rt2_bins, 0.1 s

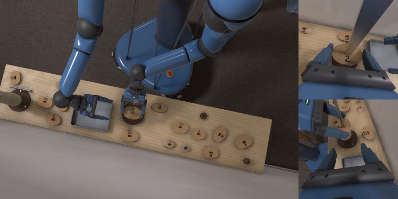R 498 8 118, -27 71 -65, 94 35 0, 74. L 450 113 102, 72 27 -64, 35 -94 0, 86. Base. Camera 447 206 1389, -7 -5 -100, -54 84 0

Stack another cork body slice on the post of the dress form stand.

0 128 128 128 128 128 128 56 128 128 128 128 128 128 0 128 128 128
